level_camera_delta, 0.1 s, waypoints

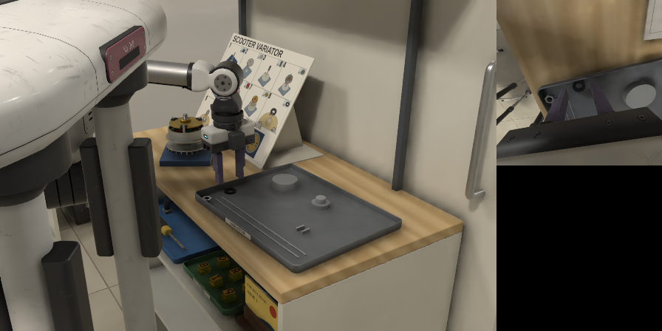R -49 514 1119, 1 100 0, 83 -1 55, 43. Base. Camera 558, 0 40 92, 100 1 0

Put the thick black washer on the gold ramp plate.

R500504500 B500500500
